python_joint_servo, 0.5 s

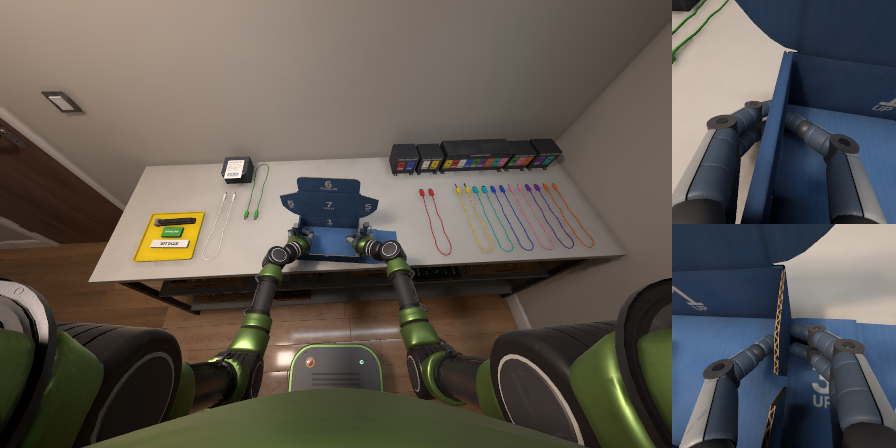R joints -5 -2 82 62 -51 42, 591 -90 826, 73 13 -67, 12 -99 -6, 12, tips 0 -15 145, 12 15 147, -12 13 145. L joints -4 -4 82 62 -38 36, 607 143 832, 83 6 -56, 5 -100 -4, 3, tips 0 7 142, 12 -13 147, -12 -14 146. Torso joints 704. Base. Head 0 58. Camera 101 -1 1695, 53 0 -85, 0 -100 0
right.servo_j([-0.092, -0.034, 1.423, 1.083, -0.890, 0.739])
right.gripper.move(0.012)
right.move_thumb(0.000, -0.015, 0.145)
right.move_index(0.012, 0.015, 0.147)
right.move_middle(-0.012, 0.013, 0.145)
left.servo_j([-0.062, -0.070, 1.425, 1.082, -0.672, 0.628])
left.gripper.move(0.003)
left.move_thumb(0.000, 0.007, 0.142)
left.move_index(0.012, -0.013, 0.147)
left.move_middle(-0.012, -0.014, 0.146)
torso.move(0.704)
base.move(0.000, 0.000, 0.000)
head.move(0.000, 1.012)

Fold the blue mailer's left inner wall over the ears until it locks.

right.servo_j([-0.101, -0.051, 1.458, 1.061, -0.878, 0.774])
right.gripper.move(0.017)
right.move_thumb(0.000, -0.017, 0.146)
right.move_index(0.012, 0.016, 0.147)
right.move_middle(-0.012, 0.019, 0.148)
left.servo_j([-0.056, -0.071, 1.411, 1.148, -0.670, 0.547])
left.gripper.move(0.000)
left.move_thumb(0.000, -0.007, 0.134)
left.move_index(0.012, 0.005, 0.138)
left.move_middle(-0.012, 0.005, 0.138)
head.move(0.003, 1.011)
